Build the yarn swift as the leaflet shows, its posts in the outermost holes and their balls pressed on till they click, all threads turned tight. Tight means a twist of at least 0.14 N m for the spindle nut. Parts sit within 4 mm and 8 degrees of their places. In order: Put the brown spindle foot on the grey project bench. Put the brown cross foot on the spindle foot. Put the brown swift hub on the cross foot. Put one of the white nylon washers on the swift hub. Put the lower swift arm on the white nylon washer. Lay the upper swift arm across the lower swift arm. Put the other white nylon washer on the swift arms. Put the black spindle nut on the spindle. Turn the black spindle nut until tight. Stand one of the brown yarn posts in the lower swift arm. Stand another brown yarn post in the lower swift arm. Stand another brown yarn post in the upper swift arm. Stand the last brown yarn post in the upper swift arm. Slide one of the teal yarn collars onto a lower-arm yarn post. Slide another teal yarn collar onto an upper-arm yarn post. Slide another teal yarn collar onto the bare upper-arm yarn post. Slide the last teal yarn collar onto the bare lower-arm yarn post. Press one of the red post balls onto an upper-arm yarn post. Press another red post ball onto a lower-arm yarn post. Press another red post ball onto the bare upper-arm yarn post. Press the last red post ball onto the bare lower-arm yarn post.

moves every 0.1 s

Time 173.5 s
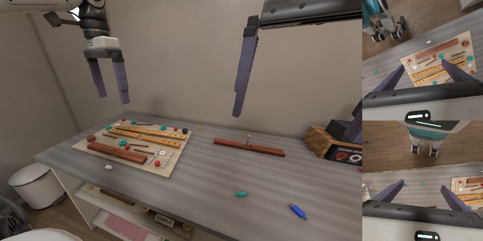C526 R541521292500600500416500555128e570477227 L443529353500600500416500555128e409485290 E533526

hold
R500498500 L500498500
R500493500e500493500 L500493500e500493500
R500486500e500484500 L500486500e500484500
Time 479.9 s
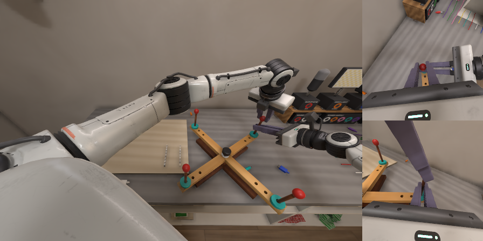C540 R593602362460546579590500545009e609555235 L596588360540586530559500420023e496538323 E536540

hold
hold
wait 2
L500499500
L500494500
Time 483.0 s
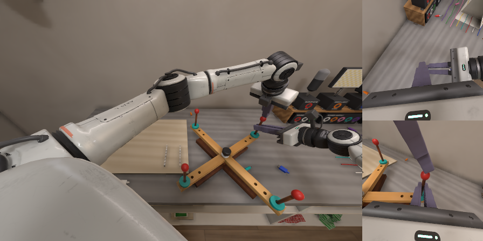C540 R593601361461549578590501544009e610553235 L596582359542586531559500419000e496537323 E536540

hold
hold
R498489503 L498511501
R498493503 L498507501
R499498502 L499503500
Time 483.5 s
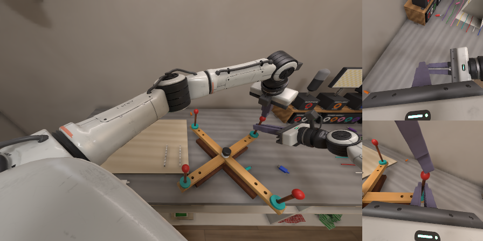C540 R593601361461548579590500544009e610554235 L596582360541586530559500420000e496536323 E536540

R500501501 L500500500499500501537
R501503499 L500500499
R501503499
L500499500
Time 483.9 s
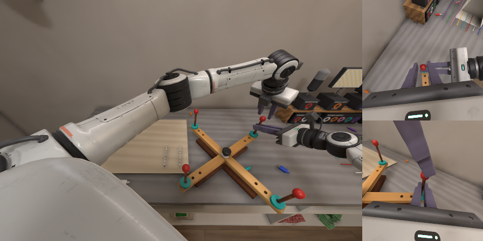C540 R593601362461546579590500544009e609555235 L596582359540587530559500420037e496536322 E536540

hold
hold
L501501500
L501508500
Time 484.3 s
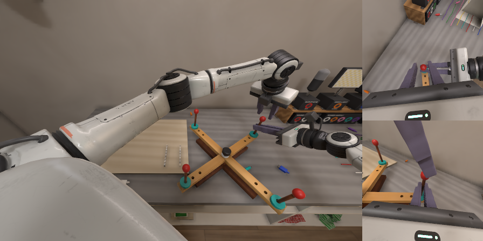C540 R593602362461547579590500544009e609555235 L596582360540587530559500420037e497536322 E536540

L501515500
L500517501
L500515501e497504502
L500509500
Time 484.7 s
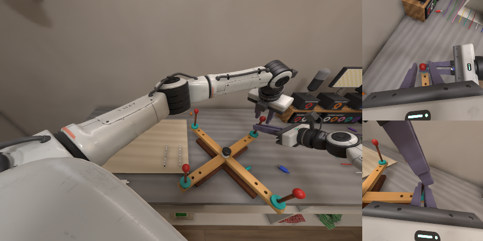C540 R593601362461547579590500544009e609555235 L596589360540587530559500420037e496538323 E536540

R500500500
hold
L500500500500500500463
hold
hold
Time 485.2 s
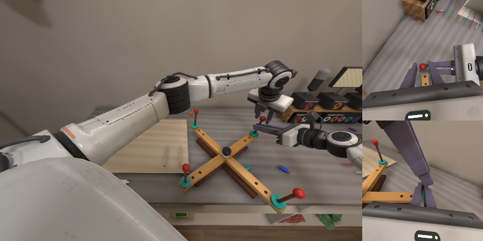C540 R593601362461547579590500544009e610555235 L596589360540587530559500420037e496538323 E536540

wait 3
L500500500
hold
hold
R500501500 L500499499
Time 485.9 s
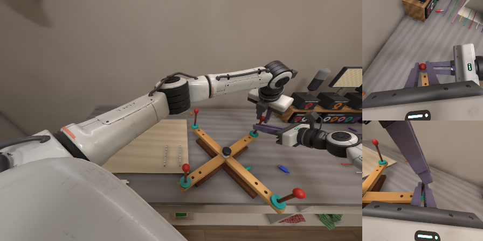C540 R593601362461547579590500544009e609555235 L596589360540587530559500420023e496538323 E536540

R500502500
L500498500
L500498501
hold
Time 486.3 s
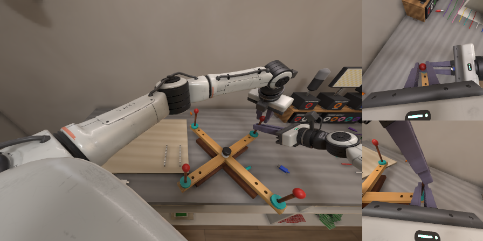C540 R593601362461546579590500544009e609555235 L596589360540587530559500419023e496538323 E536540

L500498500
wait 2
L500500499
R500501499500500500526 L500500499500500500515
R500500500 L500500500
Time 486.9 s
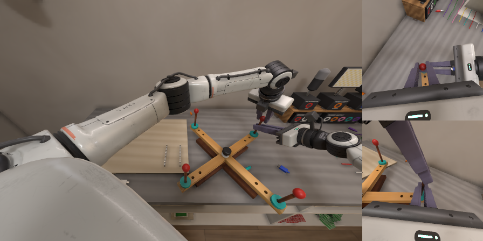C540 R593601361461546579590500544009e610555235 L596589360540587530559500420023e496538323 E536540

R500500500
hold
hold
hold
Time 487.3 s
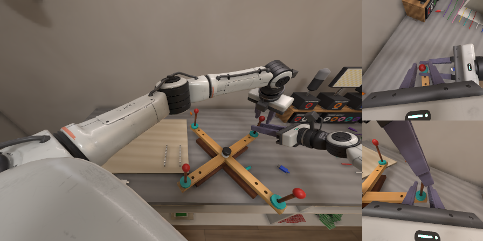C540 R593601362461546579590500544035e610555235 L596589360540587530559500420038e496538323 E536540

R501499499 L500499500
R505494491 L500491500
R510489481 L499480498
R515487474e518486475 L493471494
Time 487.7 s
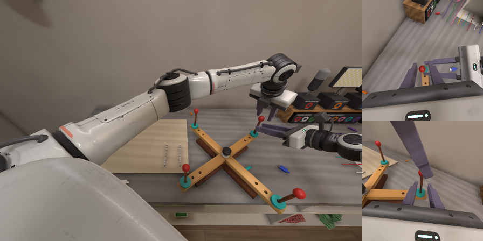C540 R596598356461546580590500544035e613553230 L596583359540587530559500419038e496536323 E536540

R520489472e516489473 L485467491
R530493471 L478468487
R536499471 L476473484
R532500477 L480479486
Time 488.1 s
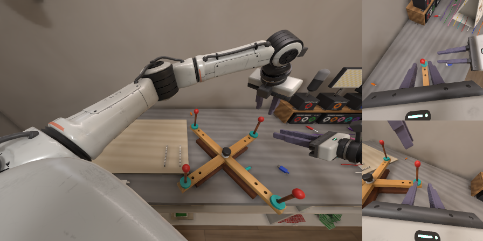C540 R610596344461546580590500544035e619552219 L587570353540586530559501420038e488531328 E536540

R523500484 L485486490
R512500492 L492493496
hold
L500501500
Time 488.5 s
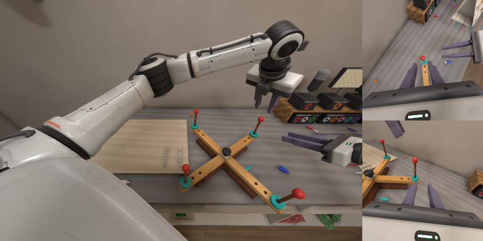C540 R614596340461546579590500544035e620553216 L584567351540587530559500420038e484529330 E536540

hold
R498500501
R491499506
R482499513
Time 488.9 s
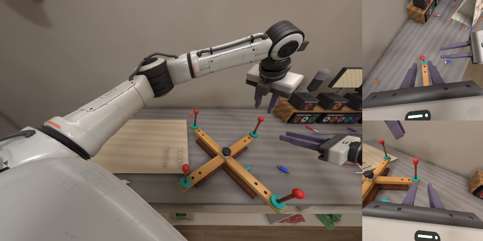C539 R611596342461546579590500544035e620552216 L584567351540587530559500420038e484529330 E536540

R473499519
R469499522
R473498519
R481499514
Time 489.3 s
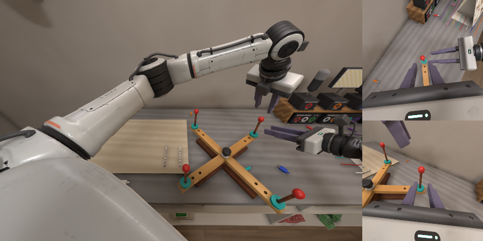C540 R599595351461546579590500544035e617552223 L584567351540587530559500420038e484529329 E536540

R490501508
R496503504
R499503502
hold
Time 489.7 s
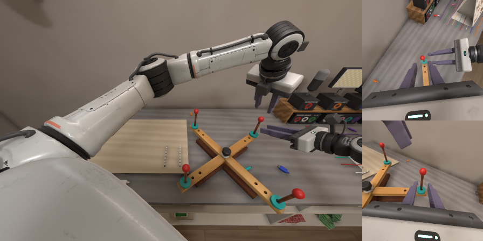C540 R597596352461546579590500544035e616552225 L584567351540587530559500420038e484529329 E536540

hold
hold
R497504507499500499500
R494508513498500499500
R491509517
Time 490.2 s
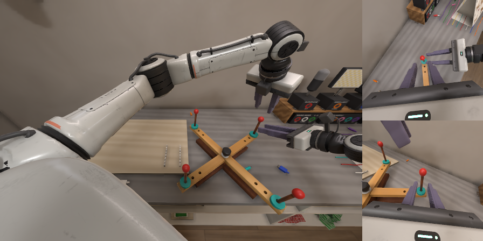C539 R596598355461548579590500544035e614553229 L584567351540587530559500420038e484529330 E536540

R492510516499500499500
R493508514
R495506511
R497504506
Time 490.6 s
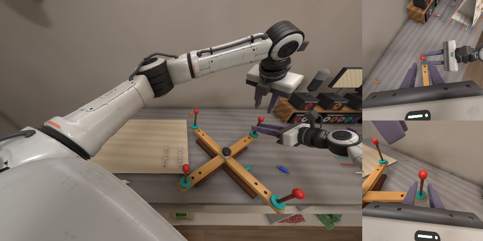C540 R593602361461549578589500545035e609555236 L584567351540587530559500420038e484529329 E536540

hold
hold
R500500500500500500465
R500500500
hold
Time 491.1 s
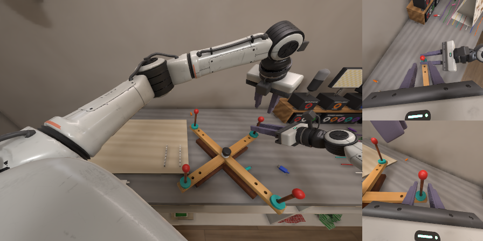C540 R593602362461549578590500545026e609555236 L584567351540587530559500420038e484529329 E536540

hold
hold
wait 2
R501500499
R501500499501500501500
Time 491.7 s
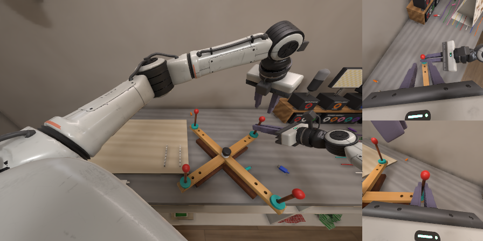C540 R593602362461549578590500545009e609555236 L584567351540587530559500420038e484529329 E536540

R501499499
R501500499501500501500
R500500499501500500500
R500500500
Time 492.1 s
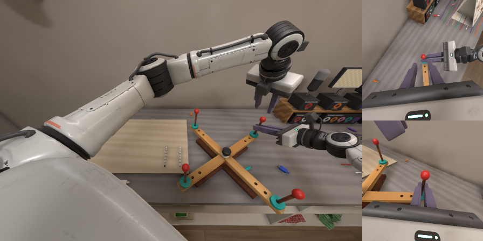C540 R593602361461547579590500545009e609556235 L584567351540587530559500420038e484529329 E536540

hold
hold
hold
hold
hold
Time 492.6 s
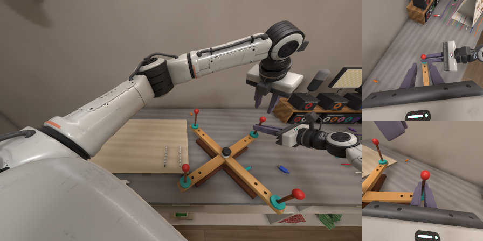C540 R593602361461547579590500545009e609556235 L584567351540587530559500420038e484529329 E536540

hold
hold
R500500500500500500526
hold
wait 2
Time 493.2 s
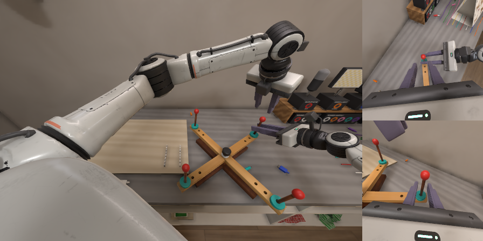C540 R593602361461547579590500545035e609556235 L584567351540587530559500420038e484529329 E536540

hold
hold
R501499497
R505494490
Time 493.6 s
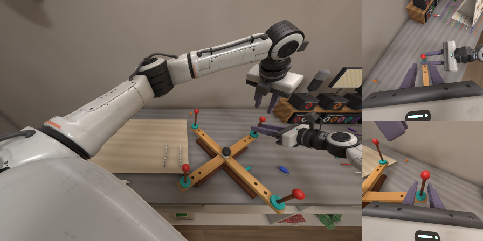C540 R593602361461547579589500545035e610556234 L584567351540587530559500420038e484529329 E536540

R510489482
R512487476499498500500e516488479
R511489475498494499500e512488483
R507494478497489497500
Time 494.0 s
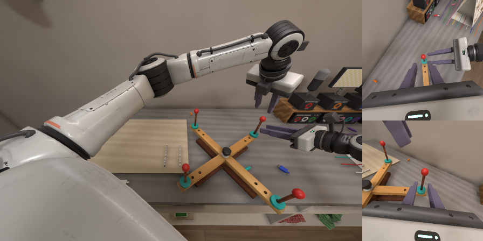C539 R598597352458549577588500548035e616551226 L584567351540587530559500420038e484529330 E536540

R504499479496485497500
R501501476496483497500
R498501470497483498500
R496500464497483499500
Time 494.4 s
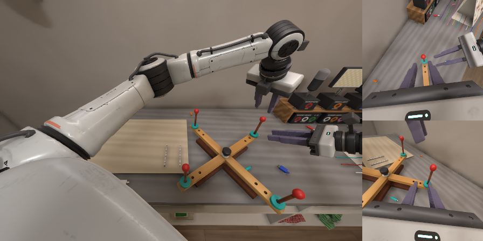C540 R599596340444554562574499567035e616550227 L584567351540587530559500420038e484529329 E536540

R495500459498482500500
R493499455499482500500
R491500450499483501500e509499479
R489499448500484502500e510499474
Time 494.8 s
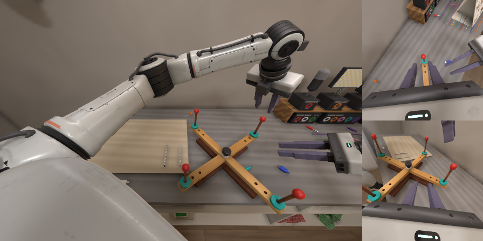C540 R596596321430555545554500584035e619550220 L584567351540587530559500419038e484529329 E536540

R489499448501485503500e510499474
R488499448501486504500
R487499449501487504500
R487499451501488503500
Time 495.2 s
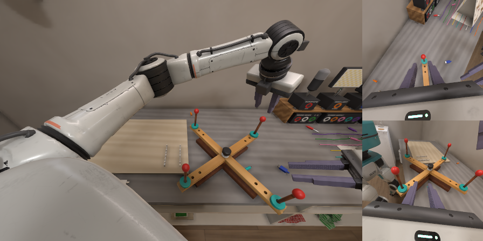C540 R591596298419551530535500594035e623551207 L584567351540587530559500420038e484529329 E536540

R489499456501490503500
R491499466501493503500
R493500478501495503500
R495502490
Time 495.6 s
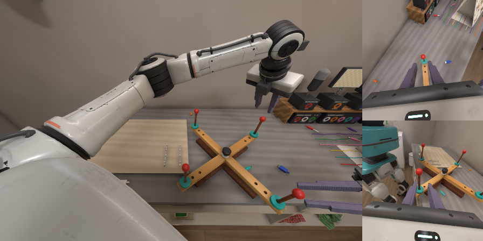C539 R587595283415547522525499597035e624552197 L584567351540587530559500420038e484529330 E536540

R497504498
R498503501
hold
hold
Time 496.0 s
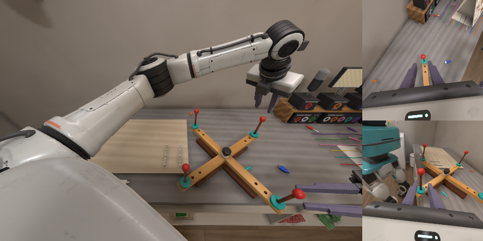C540 R586596282414547521524500597035e624552196 L584567351540587530559500420038e484529329 E536540

R493504501
R487507503499499500500
R484509504
R483509504e499502502
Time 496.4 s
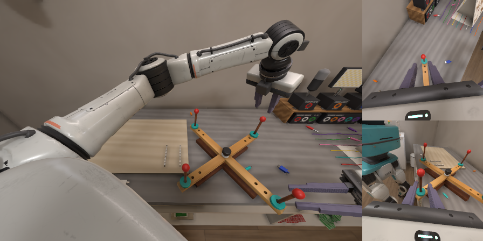C540 R582598283414547520523500597035e624554198 L584567351540587530559500420038e484529329 E536540

R485508503e500499501
R488506503e500500501
Re500501501
R498501500
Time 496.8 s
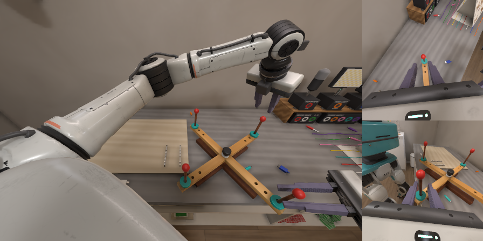C540 R576601284414547520523501597035e624554198 L584567351540587530559500420038e484529329 E536540

hold
R500500500500500500465
hold
hold
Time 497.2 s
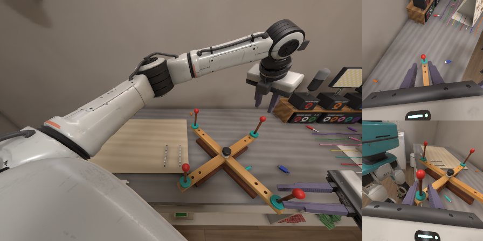C540 R576601284414547520523501597033e624554198 L584567351540587530559500420038e484529329 E536540

hold
hold
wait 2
R501500500
hold
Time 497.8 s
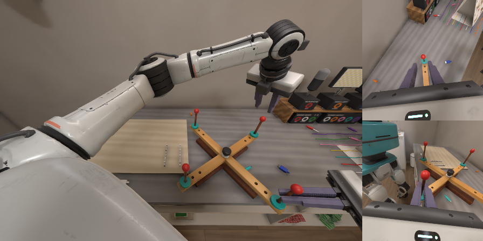C540 R576601284414547520523501597009e624554198 L584567351540587530559500420038e484529329 E536540

hold
hold
R500500500500500500526
hold
hold
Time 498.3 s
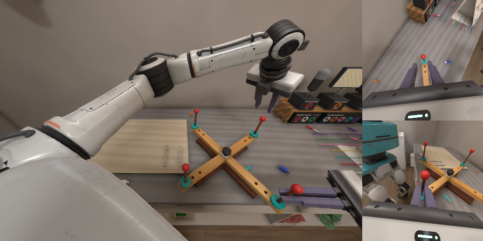C540 R576601284414547520523500597009e624554198 L584567351540587530559500420038e484529329 E536540

hold
hold
hold
R506497499
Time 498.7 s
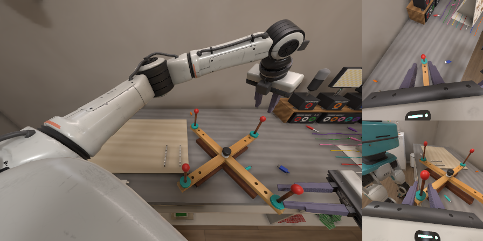C540 R576601284414547520523500597035e624554198 L584567351540587530559500420038e484529329 E536540

R516492497
R525488493
R530487489
R535490484
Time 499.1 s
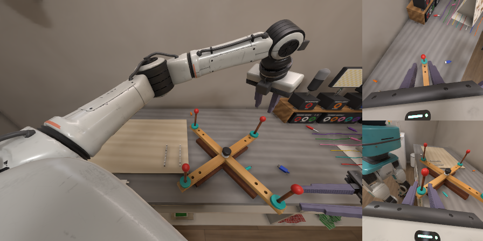C540 R586597281414547520523500597035e624552197 L584567351540587530559500420038e484529329 E536540

R539496476
R536500475
R528501480
R517500488
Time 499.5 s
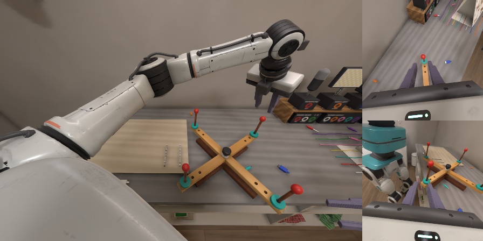C539 R600596273414547520523500597035e624551193 L584567351540587530559500420038e484529330 E536540

R506500495
R501500499
hold
hold
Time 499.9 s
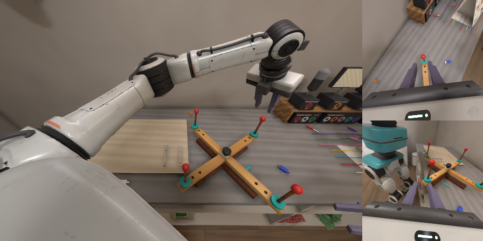C540 R603596270414547520523500597035e624551193 L584567351540587530559500420038e484529329 E536540

hold
hold
hold
hold
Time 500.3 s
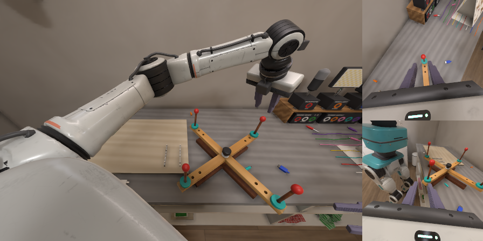C540 R603596270414547520523500597035e624551193 L584567351540587530559500420038e484529329 E536540

hold
hold
hold
hold
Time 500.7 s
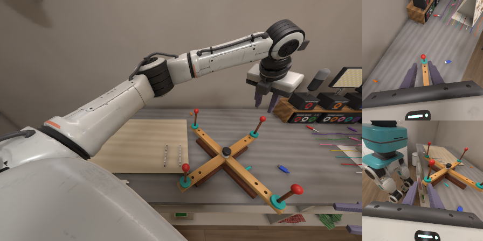C540 R603596270414547520523500597035e624551193 L584567351540587530559500420038e484529329 E536540

done
